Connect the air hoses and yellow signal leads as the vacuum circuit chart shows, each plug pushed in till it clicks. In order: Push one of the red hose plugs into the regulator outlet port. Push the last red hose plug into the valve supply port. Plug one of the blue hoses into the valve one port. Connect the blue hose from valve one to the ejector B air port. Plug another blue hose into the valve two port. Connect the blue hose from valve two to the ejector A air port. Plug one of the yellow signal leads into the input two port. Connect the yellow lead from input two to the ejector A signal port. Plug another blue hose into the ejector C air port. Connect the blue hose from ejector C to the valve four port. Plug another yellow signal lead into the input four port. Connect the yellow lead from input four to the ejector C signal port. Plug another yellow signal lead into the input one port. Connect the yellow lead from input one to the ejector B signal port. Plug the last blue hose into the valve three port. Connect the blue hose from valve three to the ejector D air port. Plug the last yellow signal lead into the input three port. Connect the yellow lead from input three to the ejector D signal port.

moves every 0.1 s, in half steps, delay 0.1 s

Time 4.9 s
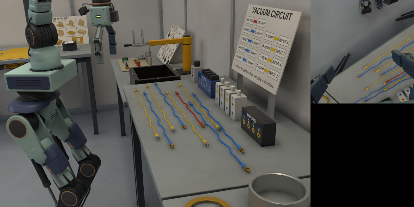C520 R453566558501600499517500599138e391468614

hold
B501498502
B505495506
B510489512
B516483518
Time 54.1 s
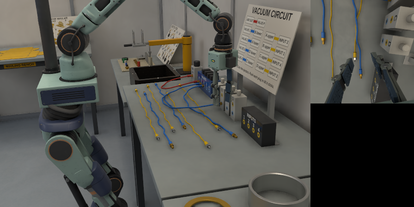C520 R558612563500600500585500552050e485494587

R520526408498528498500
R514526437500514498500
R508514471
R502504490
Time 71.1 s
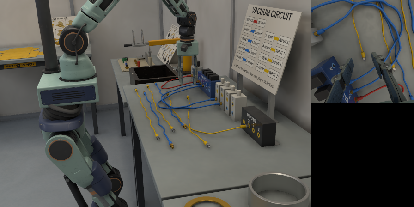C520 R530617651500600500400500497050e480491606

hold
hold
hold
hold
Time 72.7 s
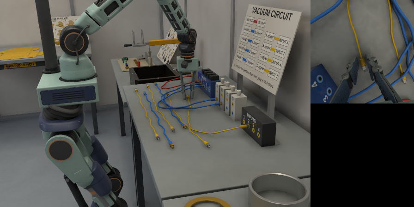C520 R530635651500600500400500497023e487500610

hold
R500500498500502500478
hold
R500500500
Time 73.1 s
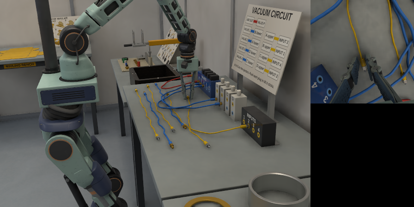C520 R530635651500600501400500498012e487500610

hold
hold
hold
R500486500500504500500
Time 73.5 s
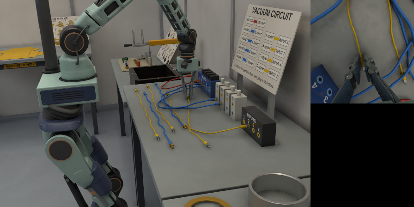C520 R530635651500600500400500498011e487500610

R500460498500514500500
R502436492500532500500
R503422486500554500500
R507418477500566500500
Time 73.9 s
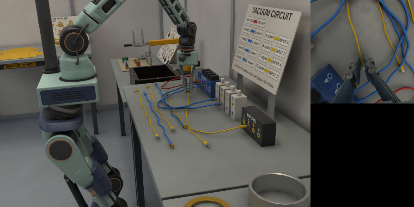C520 R531625650501600501401501516011e483495609

R512420466500570500500
R517436450500570502500
R526452438500570502500
R534478430500570502500
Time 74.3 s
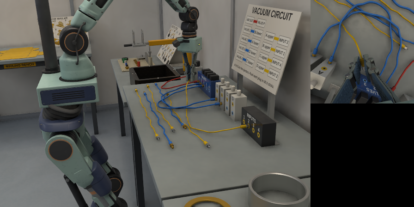C520 R534609641501600501423500564011e474486606

R538508429500568502500
R545536436500568500500
R548556451498566498500
R543556471498548498500
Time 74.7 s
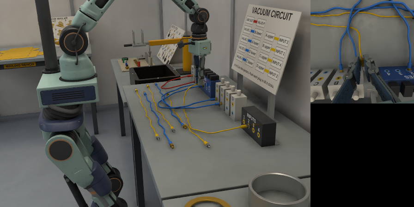C520 R544614625500600501471500596011e479489604

R539540488498522498500
R527520498
R512506501500500500500
hold
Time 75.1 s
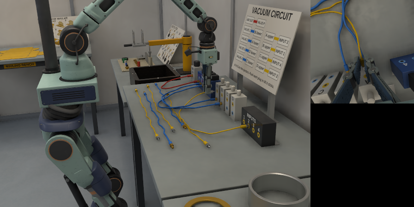C520 R550620624501600500481500598011e484495605

hold
hold
R506500501
R514500503
R518502504
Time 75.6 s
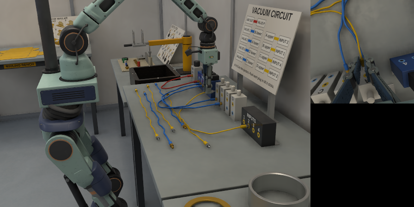C520 R551620624501600500481500598011e485496605

R516500503500500498500
R516498503501500496500
R520498504
R525496506501500494500
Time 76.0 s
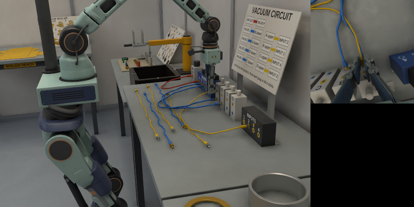C520 R553620625501600500481500598011e486498605

R529494506502500490500
R529494506
R520494504
R510496502501500496500
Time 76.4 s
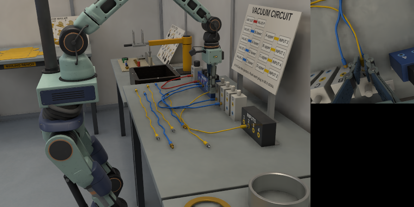C520 R555620625501600500481500598011e486498606

R500500500500500502500
R498500500
hold
hold
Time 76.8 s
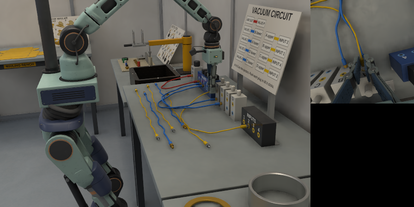C520 R555620625501600500481500598011e486498606

hold
hold
R498502500
R496502499
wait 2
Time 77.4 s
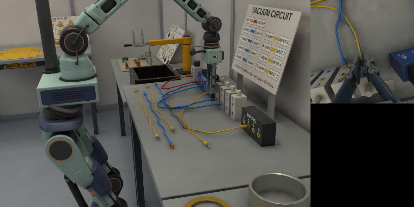C520 R555620625501600500481500598011e486498606

R500500500500500500500
hold
hold
hold
R500500500500500500512
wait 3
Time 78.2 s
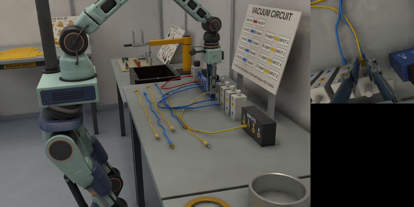C520 R555620625501600500481500598023e486498606

R496488499
R489462495500502502500
R475440484500514502500
R454440459500540500500
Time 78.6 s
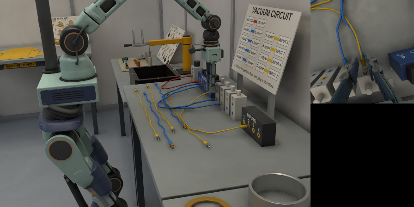C520 R554616625501600500481500598023e484495605

R436454437500562500500
R430476419500572500500
R433496412500572502527
R437506404500572502500
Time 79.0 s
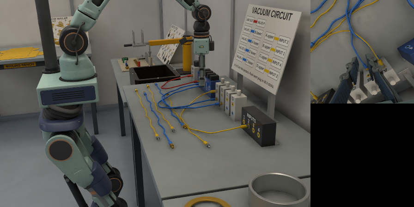C520 R541606612502600500522499598023e472483601

R443510404500572502500
R445514404500572502500
R448520403500572500500
R452526403500570500500
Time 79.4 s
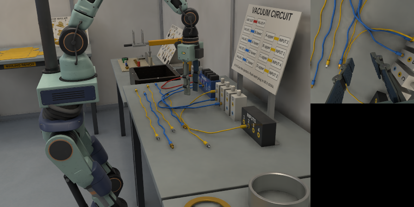C520 R528609591501600500570499571050e465478596

R458532413500564502500
R469536436498544502500
R480530461498526502500
R493514484
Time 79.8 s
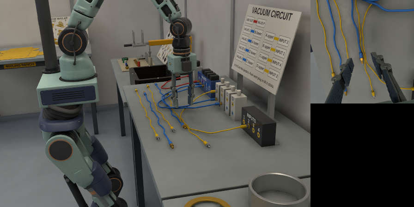C520 R520615572501600500594499533050e466478591

R499506496500502500500
hold
hold
hold
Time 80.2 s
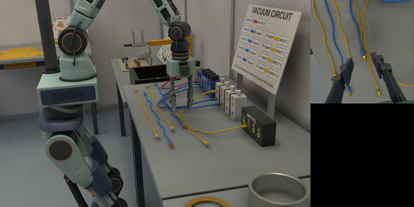C520 R519618570501600500596499529050e468479590

hold
R502498500
hold
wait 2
R502514502500502500473
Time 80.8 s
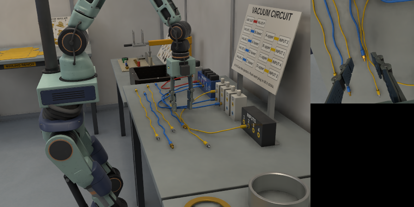C520 R519617570501600500596499529050e468479591

R501528504
R499540504500502500500
R497546503
R499542504500502500500
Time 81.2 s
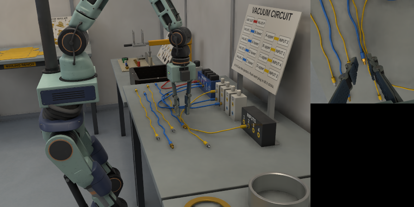C520 R519624571501600500596499527023e471482590

R500532502
R500528500
R498526500
R490516498
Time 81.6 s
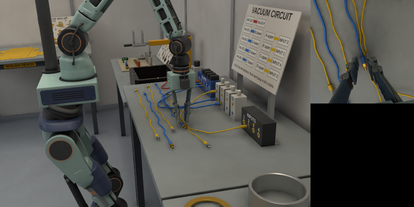C520 R519632571501600500596499527023e478487589

R481504494
R477500493
R479500495
R486502497
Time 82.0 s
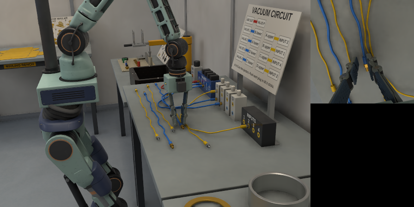C520 R515633570501600500596499527023e477486588

R494504499
R500508500
R502510500
R502510500
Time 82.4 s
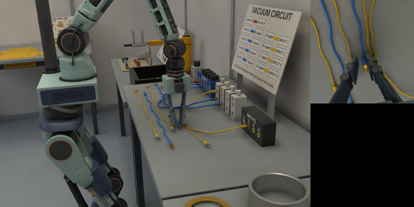C520 R514634570501600500596499527023e477486587

R502506500
hold
hold
R500500500500500500478
hold
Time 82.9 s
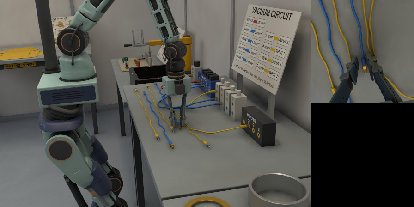C520 R514635570501600500596499527023e478487587

hold
hold
hold
hold
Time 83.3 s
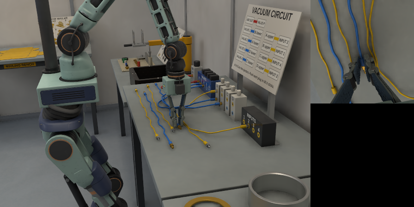C520 R514635570501600500596499527011e478487587

R500496500
R500468500500490500500
R501436504500478500500
R508410512500456500500
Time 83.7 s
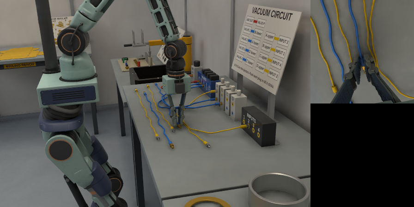C520 R514632570501600500596499529011e476485587

R516402520500434502500
R539414535500424502500
R563434549500422500500
R582474557500424502500
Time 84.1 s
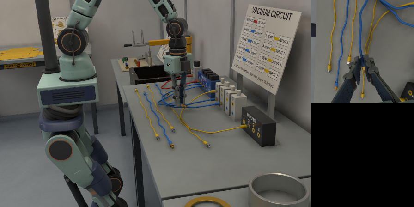C520 R519612575501600500574499567011e463476589

R592508557500422502500
R593538553500422500500
R586556546500424498500
R580572538503430497500
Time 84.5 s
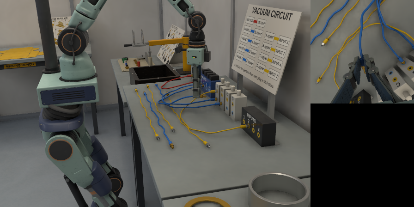C520 R539614588499600499518501598011e477486591

R575580531503438497500
R559564521501462496500
R541540511
R520516504
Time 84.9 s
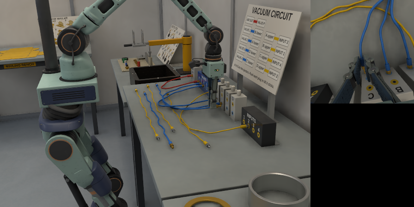C520 R552627594500600500481500598011e488498590

R506504499
hold
hold
hold
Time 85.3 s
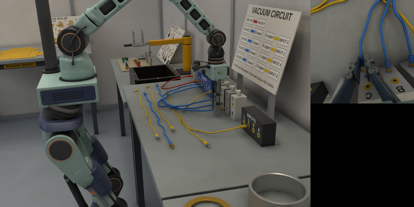C520 R555629594502600500481500598011e490500590

R508502502
R516502503
R518502504
R518500502
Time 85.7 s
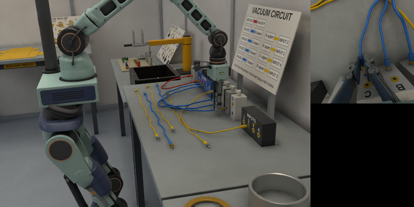C520 R558629595501600500481500598011e491502591

R518500502500500498500
R526498504501500494500
R538496506502500490500
R538494506502500490500
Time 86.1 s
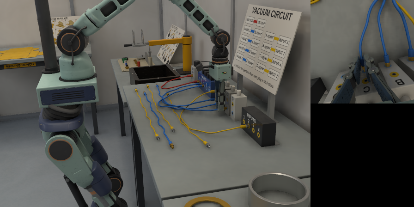C520 R560629595501600500481500598011e492503591

R536494506
R525494506
R512498503499500496500
R500500500500500502500
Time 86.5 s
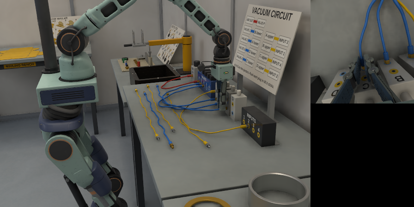C520 R561629595502600500481500598011e493504590

R496502499500500502500
R496502499500500502500
hold
hold
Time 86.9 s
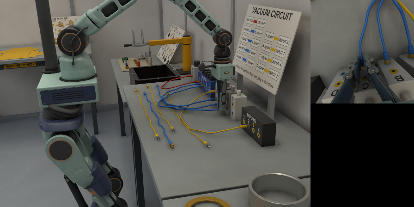C520 R561629595501600500481500598011e493504591

R498502500500500502512
hold
hold
R500500500
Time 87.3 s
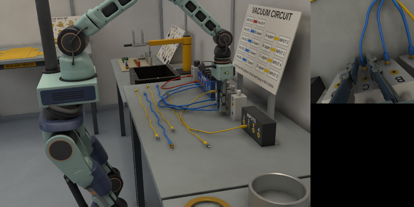C520 R561629595500600500481500598023e493504591

R498496500
R493470503
R486440509500498500500
R462426535500488500500
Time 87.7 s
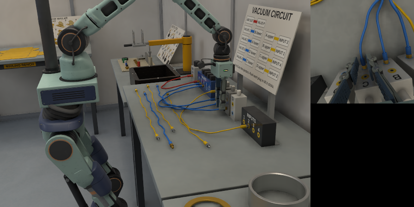C520 R559623596500600500481500598023e490500591

R438430560500478500500
R429448581500468500500
R426466594500460502527
R429482599500458502500
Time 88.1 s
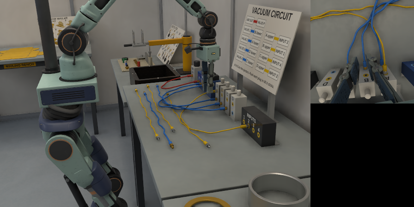C520 R546612610501600500462501593023e480489595

R432488604500456502500
R434490606500456502500
R436494607500458500500
R435498611502456500500
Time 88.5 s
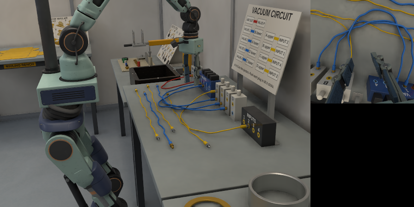C520 R531609633501600499434501575050e471483602

R438500607502458502500
R439502610500456502500
R441504610500456500500
R443506610502458500500
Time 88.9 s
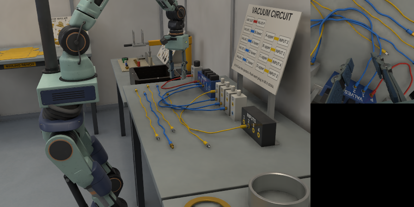C520 R517609657501600499413501550050e468482611

R443508610502458500500
R441512612502456500500
R443512610500458500500
R445516611500458500500
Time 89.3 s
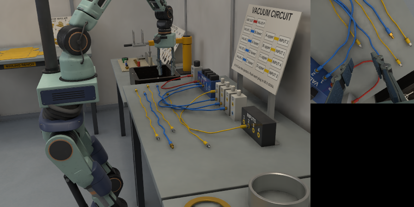C520 R504611681501600500402501519050e467486621

R448520607502460500500
R459526585502472500500
R473526556502486500500
R488516528502494500500
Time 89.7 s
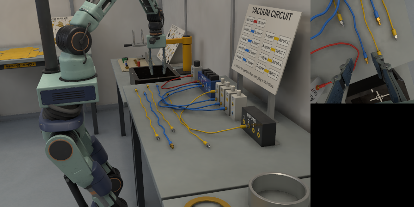C520 R494616701501600500400501495050e467494634

hold
hold
hold
R499512504500500500468
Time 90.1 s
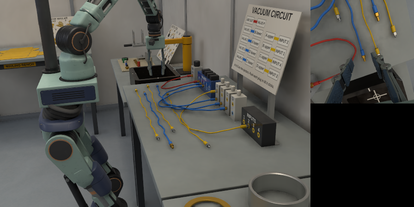C520 R493617703501600500400501493050e467496637

R498526508
R495542511
R495548511
R498542508
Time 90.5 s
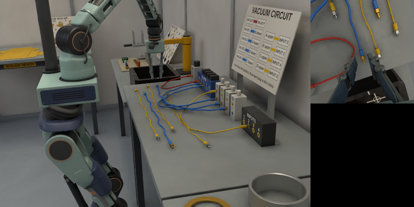C520 R492625705500600500400500493018e469501641

R502532502502498500500
R500530500
R500532500
R500526500
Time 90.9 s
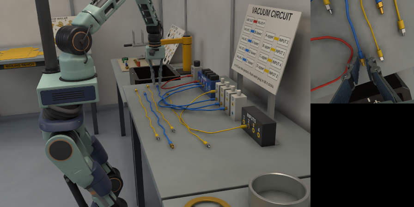C520 R492632706500600501400500492018e470504642

R500514498500500498503
R501504484
R502502474
R504500480
